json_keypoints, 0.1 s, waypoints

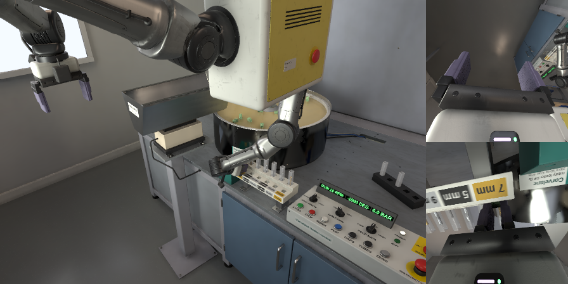R 266 -200 123, -5 -90 -44, 100 -5 0, 17. L 313 438 634, 0 0 -100, 0 -100 0, 94. Base. Camera -438 622 858, 65 -59 -48, -69 -72 -6
{"right": {"points": [272.0, -92.6, 175.1, 247.9, -199.3, 122.5, 284.5, -201.3, 122.6]}, "left": {"points": [313.1, 437.6, 754.1, 313.1, 380.6, 634.1, 313.1, 494.6, 634.1]}, "base": [0.0, 0.0, 0.000]}

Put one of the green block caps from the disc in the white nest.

{"right": {"points": [272.1, -93.2, 176.2, 243.5, -199.6, 123.3, 289.4, -202.0, 123.3]}, "left": {"points": [312.9, 437.5, 753.9, 312.9, 380.5, 633.9, 312.9, 494.5, 633.9]}, "base": [0.0, -0.3, 0.000]}
